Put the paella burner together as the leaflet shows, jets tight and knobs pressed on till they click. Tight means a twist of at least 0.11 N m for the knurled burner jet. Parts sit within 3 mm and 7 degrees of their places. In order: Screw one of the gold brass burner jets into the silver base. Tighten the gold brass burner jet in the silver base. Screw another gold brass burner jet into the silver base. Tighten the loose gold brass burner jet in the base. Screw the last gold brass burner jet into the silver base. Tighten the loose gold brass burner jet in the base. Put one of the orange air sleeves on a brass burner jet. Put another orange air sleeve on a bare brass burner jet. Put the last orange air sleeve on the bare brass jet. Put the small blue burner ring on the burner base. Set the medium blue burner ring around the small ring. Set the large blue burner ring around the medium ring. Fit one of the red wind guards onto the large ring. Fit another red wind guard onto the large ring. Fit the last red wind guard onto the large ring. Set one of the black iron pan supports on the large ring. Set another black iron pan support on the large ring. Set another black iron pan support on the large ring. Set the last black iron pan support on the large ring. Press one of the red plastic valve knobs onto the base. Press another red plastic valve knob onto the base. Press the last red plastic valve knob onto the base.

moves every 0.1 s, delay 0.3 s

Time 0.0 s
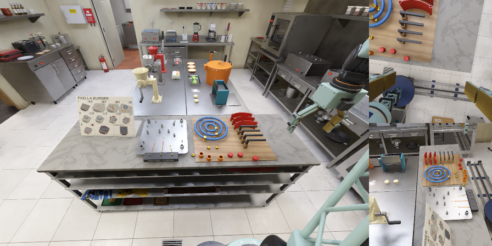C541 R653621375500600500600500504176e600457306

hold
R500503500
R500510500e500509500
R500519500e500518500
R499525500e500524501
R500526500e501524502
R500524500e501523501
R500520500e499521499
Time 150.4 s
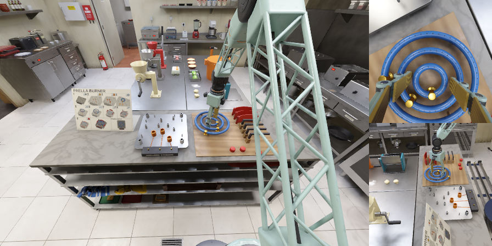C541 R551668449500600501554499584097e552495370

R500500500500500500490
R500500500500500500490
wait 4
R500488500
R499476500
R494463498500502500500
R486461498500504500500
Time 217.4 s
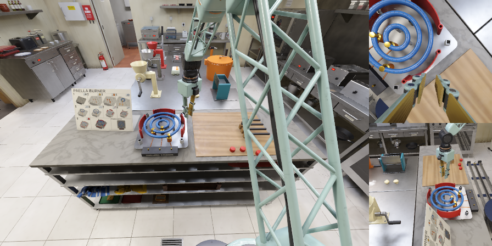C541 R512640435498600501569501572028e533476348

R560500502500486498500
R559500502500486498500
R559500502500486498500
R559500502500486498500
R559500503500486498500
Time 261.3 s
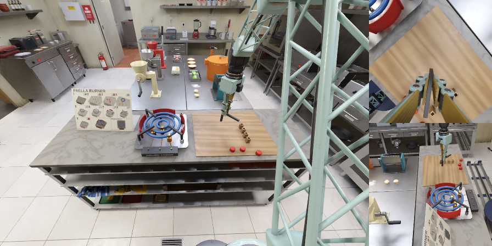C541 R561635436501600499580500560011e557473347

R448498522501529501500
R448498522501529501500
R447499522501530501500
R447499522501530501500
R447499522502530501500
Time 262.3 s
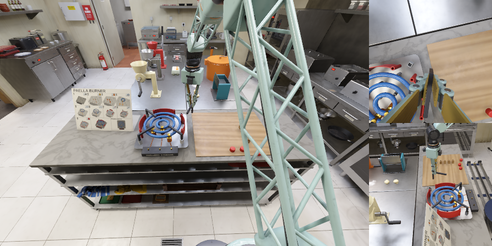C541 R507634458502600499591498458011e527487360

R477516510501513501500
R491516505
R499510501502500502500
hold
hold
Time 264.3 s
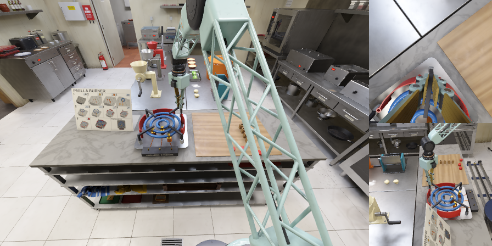C541 R491646464501600499573499432011e518499368

R500506500
R500506499
R500505500
R500503500
R500502500
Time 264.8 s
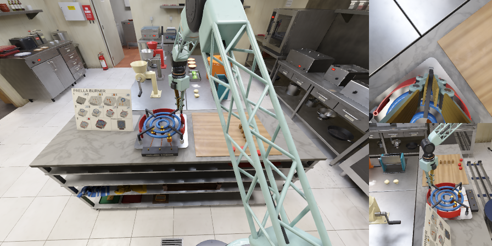C541 R491649464501600499573499432011e518501369

R500502500
R500502500
R500503500
R500502500
R500502500
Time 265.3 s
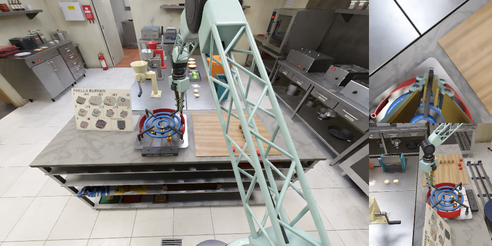C541 R491651464501600499573499432011e518501370

R500499500
hold
hold
R500500500
hold
hold
R500500500500500500513
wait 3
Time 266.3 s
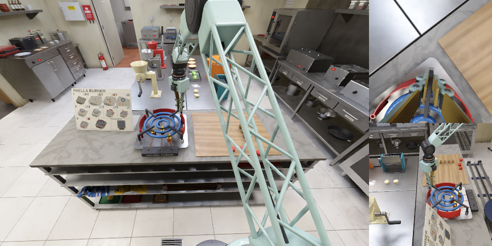C541 R491651464501600499573499432011e517502370

R500496500
R500485500
R501472499
R504460496
R511461490499497500526
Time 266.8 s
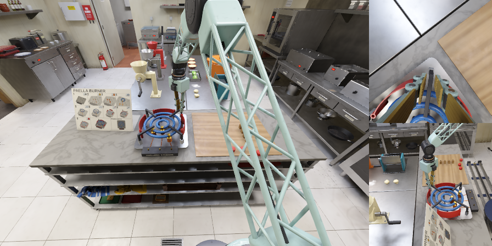C541 R491649464501600499573499432024e518501369

R523477479499490500500
R535496469499485500500
R541508463499483500500
R542509462499483500500
R542511462499483500500
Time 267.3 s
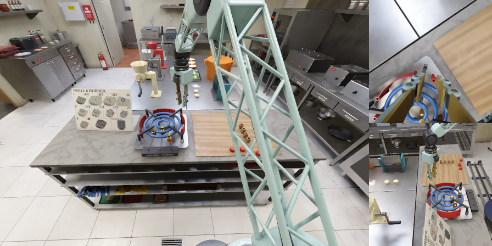C541 R499636456501600500581499441047e524488360

R543511462499483500500
R543511462498483499500
R542510462498483499500
R542511462498483499500
R542511462499484499500
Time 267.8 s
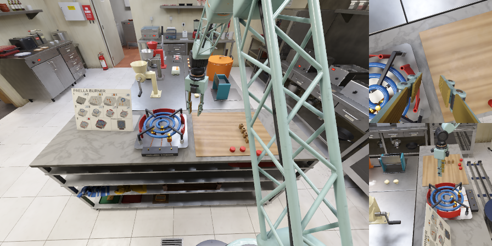C541 R521641437499600500595501469050e536477350

R542511462499483499500
R542511462499483498500
R542510462498483498500
R541511462498484499500
R542512463498483499500
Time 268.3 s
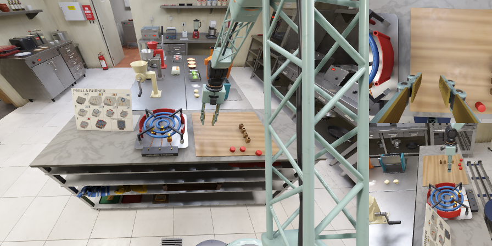C541 R543647418499600501600501499050e548470343

R543511462499483499500
R542511462499483499500
R541512463499484499500
R535517468499486498500
R527520476499489498500
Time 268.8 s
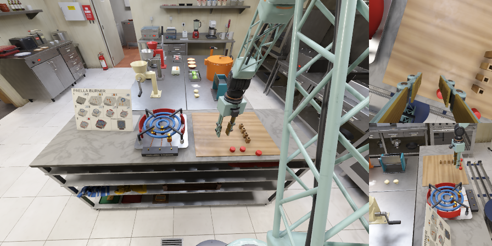C541 R564653398498600500596501529050e561466338

R516521486
R507517494
R501510499
hold
R500499500499500499500
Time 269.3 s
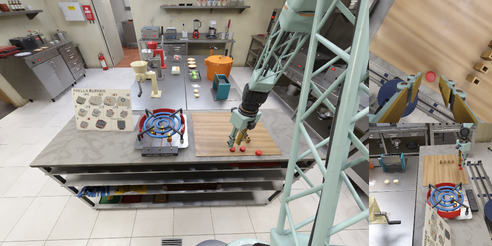C541 R576662387499600500590501544050e569469340

hold
hold
R499506501501500500500
R499512502
R500515501
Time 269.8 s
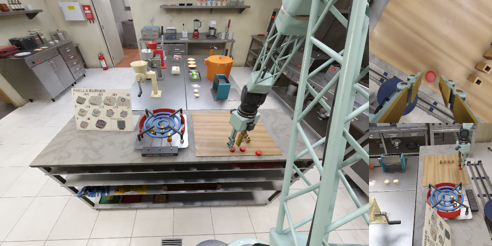C541 R576662387500600499590501544050e569470341

R500512500
hold
R500502500
hold
R500500500500500500460
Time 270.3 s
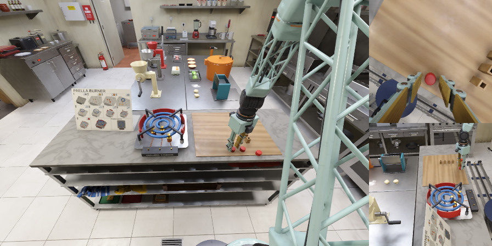C541 R576668388500600500590500544050e569473346

R500500500500500500460
R500500500500500500460
hold
R500500500500500500460
hold
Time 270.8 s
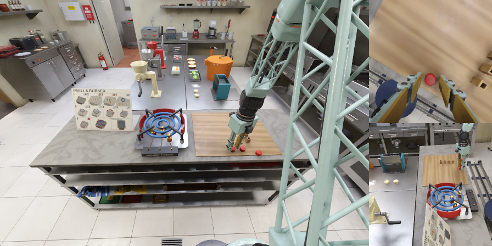C541 R576668388500600500590500544040e569473346

hold
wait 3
R497488500
R491477499
R474472498
R458479498
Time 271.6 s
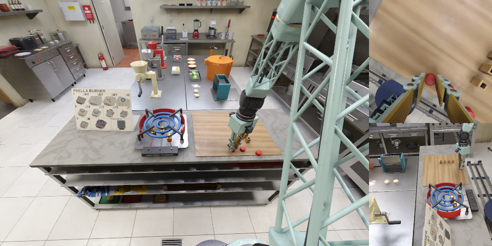C541 R576668388500600500590500544030e569472344

R447485497
R444488497
R443489497
R443490497
R442490497
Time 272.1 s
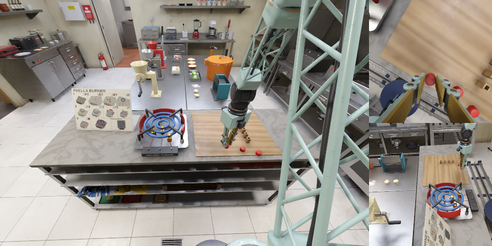C541 R558656387502600501590498544030e554465335

R442490497
R442490497
R443490497
R443491497
R442490497
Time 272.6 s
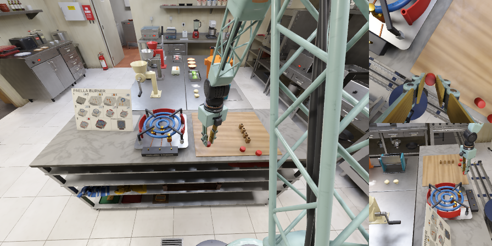C541 R529651385502600500590498544030e536462329

R443490497
R443490498
R444492498
R447496498
R461510498
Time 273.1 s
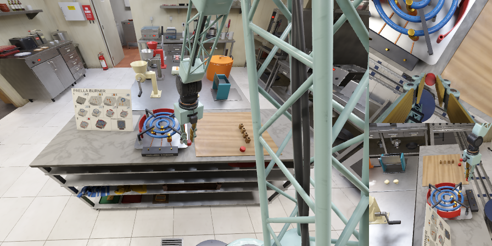C541 R500646383502600501590498544030e520461324

R476523499
R489528500
R497521500
R500511501
R501504500
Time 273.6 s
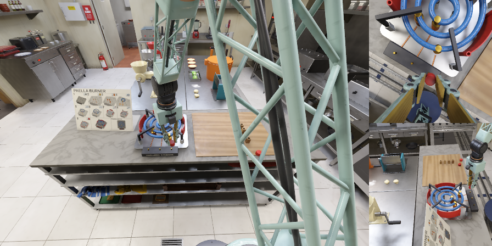C541 R480650382502600500590499544030e509466327

hold
hold
hold
R500502500
R500503499500499499500
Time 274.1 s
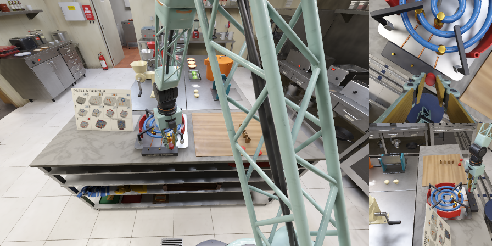C541 R480654382500600500590500544030e509468329

R500505499
R500505499
R500506500
R500506500
R500506501
R500507500
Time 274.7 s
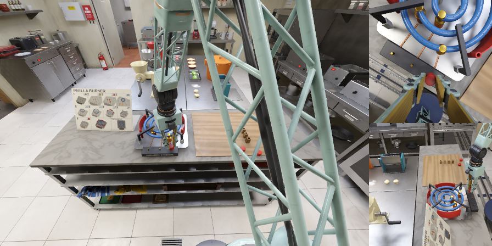C541 R480656382501600500590499545030e507469330

R499506500
R500503499
R500503500
R500503500
R500500500
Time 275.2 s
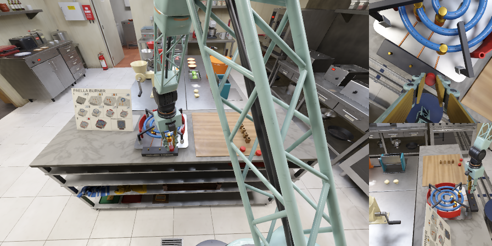C541 R480659382501600500590499544030e506471332

hold
hold
hold
hold
hold
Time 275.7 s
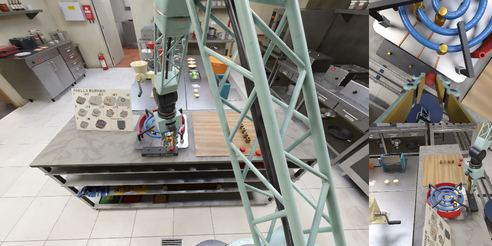C541 R480659382501600500590499545030e506471332

hold
R500501500
R500503500
R500504500
R500505500
R500507500
R500508500
R500509500
R500510500
R500512499
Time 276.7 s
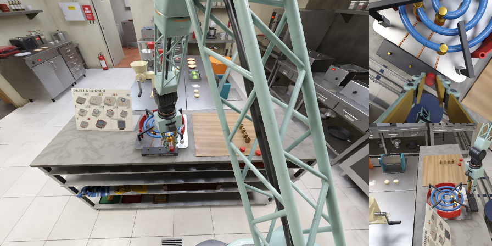C541 R480659382501600500590499544030e506471333

R500513499
R500501500500500500500
hold
hold
hold
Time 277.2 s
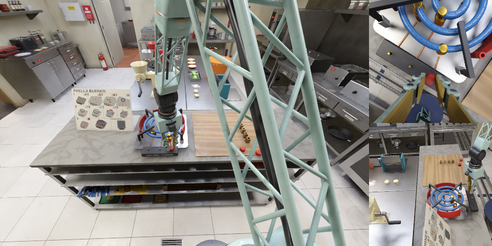C541 R480659382500600500590500545030e507471333

hold
hold
R499499499
R499498499
hold
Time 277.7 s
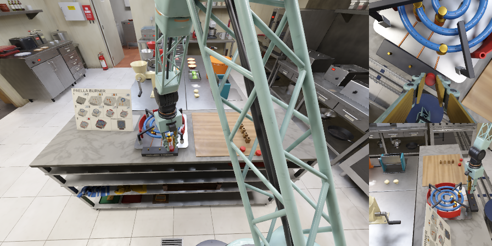C541 R480659382500600500590500545030e507471333

hold
hold
R500500500
hold
hold
hold
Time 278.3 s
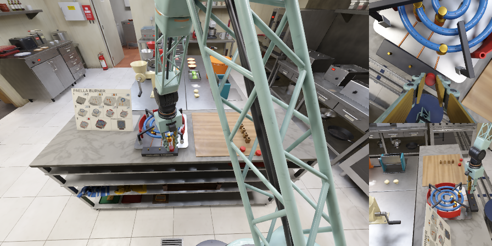C541 R480659382500600500590500545030e507471333

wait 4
R500500500500500500514
hold
hold
hold
R500497500
R500484500
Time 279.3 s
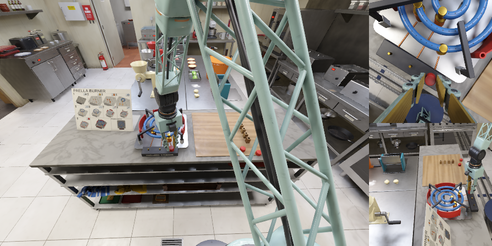C541 R480659382500600500590500545044e507471333

R502471499500500499506
R512461500
R526464501
R543480503500499500500
R554497503
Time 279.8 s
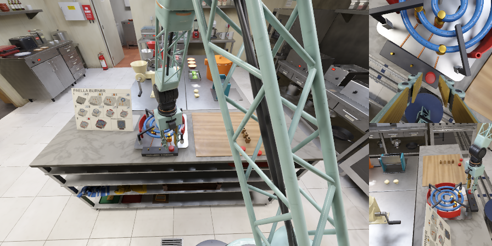C541 R481651382500600500590500545050e511465326

R559508504499498500500
R561507503
R561507503500498498500
R560507503
R560507503500499498500
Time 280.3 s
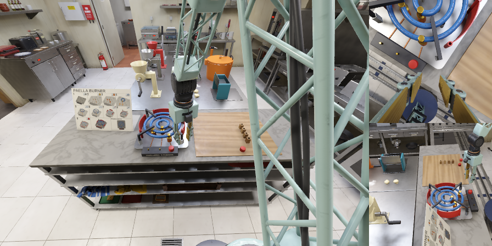C541 R504645384499600500588501547050e528461325

R560507503500499498500
R560507503500498497500
R560507503500498497500
R560507503
R561508503500499497500
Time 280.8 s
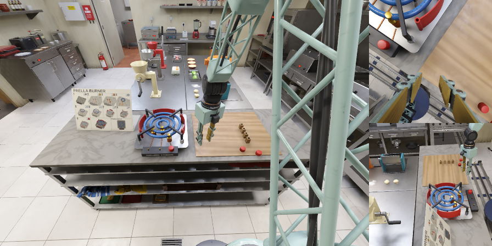C541 R535649385498600500587502549050e545461329

R560508502500498497500
R560508502
R561507503500499497500
R560508504500499497500
R553513503500498497500
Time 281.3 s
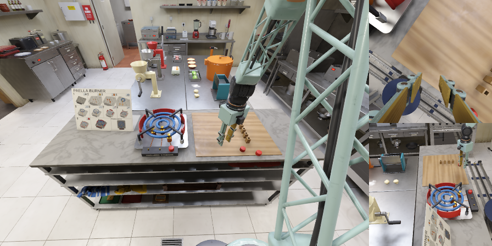C541 R565652387498600500586502551050e563463333

R543518501
R527520501
R512518500
R503511500
R501504500501500498500
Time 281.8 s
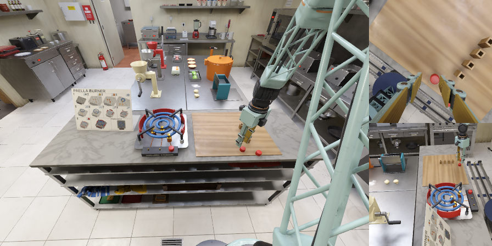C541 R591658389498600499585502553050e579469338

R500500500
hold
R500502500
R500507499
R500513498
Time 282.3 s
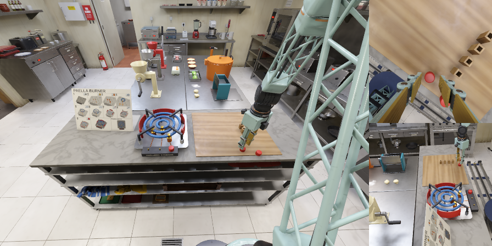C541 R592662389500600500585500553050e579471340

R500515498
R500512499
hold
R500502500
hold
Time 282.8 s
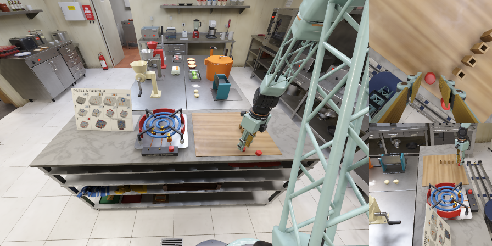C541 R592667388500600500585500553050e580474344

R500500500500500500460
R500500500500500500460
R500500500500500500460
R500500500500500500460
R500500500500500500463
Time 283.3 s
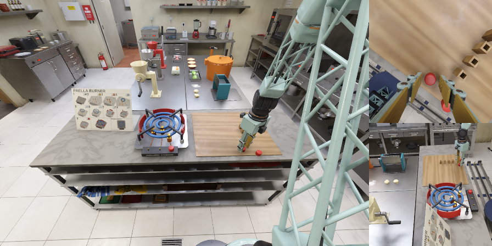C541 R592668388500600500585500553050e580474345

hold
hold
hold
R497488500
R490477500
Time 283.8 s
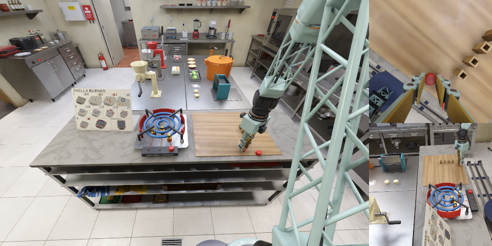C541 R592668388501600500585499553030e580474345

R473472498
R455479498
R444486497
R441489497
R441491497499500502500
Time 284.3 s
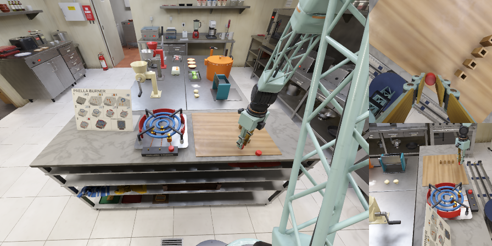C541 R582659388501600501585499553030e571467337

R441491497
R441491497
R441491497
R441491497
R440491497
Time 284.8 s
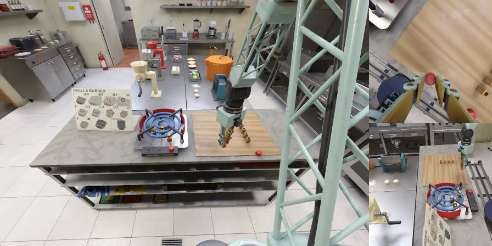C541 R553653386503600500585497553030e551463333

R440491497
R441491497
R441491497
R440491497
R440491497
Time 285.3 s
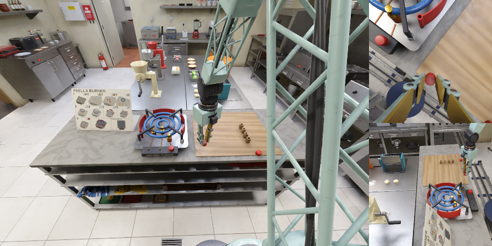C541 R523649384503600500585497553030e534461328

R441491497
R441491497
R441491497
R440491497
R442492498
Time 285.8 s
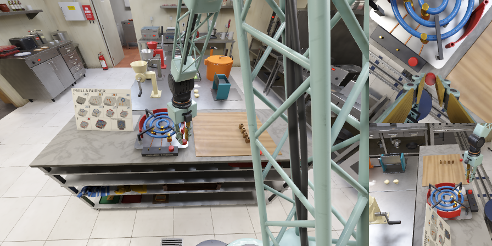C541 R493644383503600500585497553030e518461322

R447499498
R455509498
R471523499
R487531500
R497531500
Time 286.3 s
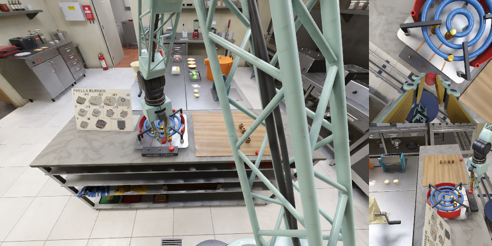C541 R466642381503600500585498553030e504465320

R500523500
R501512500
hold
hold
hold
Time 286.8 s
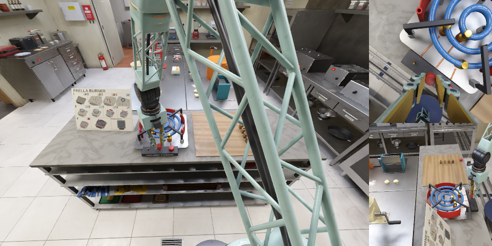C541 R462654381501600500585500553030e498471327

hold
R500501501
R500502501
R500504501500500501500
R500505500
R500506500
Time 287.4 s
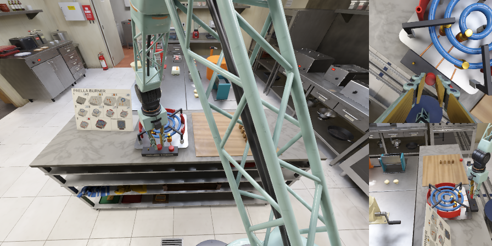C541 R462655381501600500585500553030e498471328

R500506500
R500506500
R500499500
hold
hold
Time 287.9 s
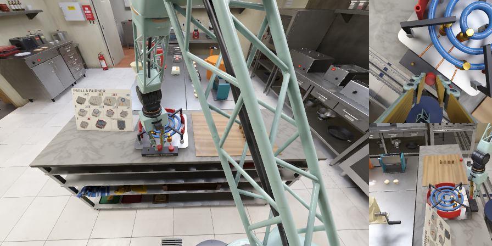C541 R462657381500600500585500553030e497473329

hold
hold
hold
R500496500
R500492500
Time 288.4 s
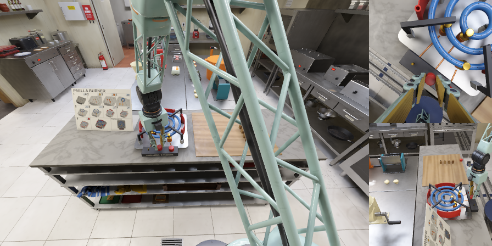C541 R462656381500600500585500553030e498472329

R500493500
hold
hold
hold
hold
